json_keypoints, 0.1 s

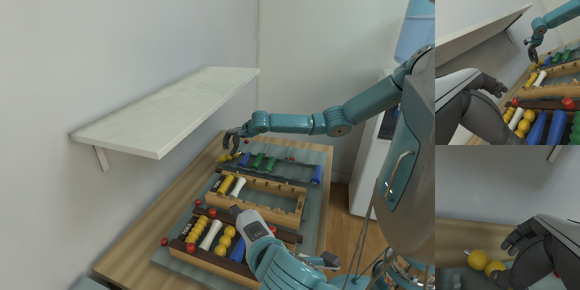R 675 -196 71, 29 14 -95, 77 -62 14, 37, tips 15 21 124, 22 73 125, 4 73 125. L 420 283 170, 20 -39 -90, -70 59 -41, 96, tips 15 12 123, 21 -106 124, 4 -106 125. Base. Camera 315 623 618, 39 -77 -50, -91 -42 -6
{"right": {"points": [640.5, -213.2, 184.2, 652.9, -178.2, 66.5, 697.0, -213.9, 74.5], "thumb": [15.3, 20.6, 124.3], "index": [21.6, 72.7, 125.4], "middle": [3.8, 73.4, 125.1]}, "left": {"points": [396.6, 329.9, 277.8, 379.6, 316.8, 146.3, 460.5, 248.6, 193.7], "thumb": [15.2, 12.0, 123.1], "index": [21.2, -105.6, 124.2], "middle": [4.1, -106.2, 125.3]}, "base": [0.0, 0.0, 0.000]}

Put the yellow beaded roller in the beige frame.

{"right": {"points": [640.8, -212.9, 182.4, 653.1, -177.6, 64.8, 697.5, -213.5, 72.9], "thumb": [15.4, 20.4, 124.3], "index": [21.5, 72.7, 125.3], "middle": [3.8, 73.1, 125.1]}, "left": {"points": [396.6, 329.8, 277.9, 379.6, 316.8, 146.3, 460.5, 248.6, 193.8]}, "base": [-0.1, 0.0, 0.000]}
